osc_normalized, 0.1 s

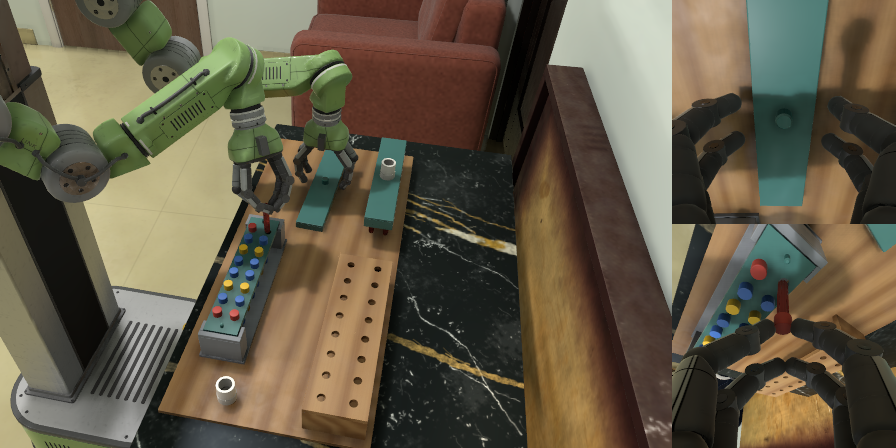R 424 -3 867, 27 -32 -91, 77 64 0, 11, tips 18 -14 146, 18 13 146, -18 8 144, -18 -6 144. L 485 235 760, 0 0 -100, 100 -4 0, 71, tips 18 43 146, 18 -43 146, -18 -43 146, -18 43 146. Base. Camera 668 -792 1597, -11 72 -69, 98 18 4

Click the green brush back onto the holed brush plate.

[0.002, 0.001, -0.052, 0.000, 0.000, 0.000, 1.00, 0.000, 0.000, 0.000, 0.000, 0.000, 0.000, 0.000, 0.000, 0.000, 0.000, 0.000, 0.000, -0.003, -0.001, -0.026, 0.000, 0.000, 0.000, -0.13, 0.000, 0.000, 0.000, 0.000, 0.000, 0.000, 0.000, 0.000, 0.000, 0.000, 0.000, 0.000, 0.000, 0.000, 0.000]
